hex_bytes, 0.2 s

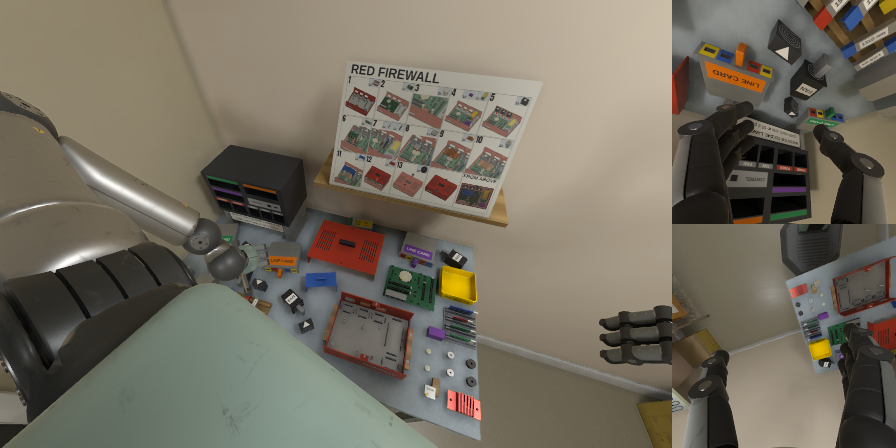R 410 325 47, 0 100 0, -83 0 56, 126, tips 0 -75 145, 23 74 147, 0 74 147, -23 74 147. L -273 651 408, -16 82 56, -96 1 -28, 69, tips 0 44 145, 23 -43 147, 0 -43 147, -23 -43 147. Base. Camera 1653, 0 76 64, 100 0 0

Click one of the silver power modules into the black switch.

7FE8048008008008000008008008008008008008008008008008008007D99BC7B17FB8EEA45720800800800800800800800800800800800800800800800
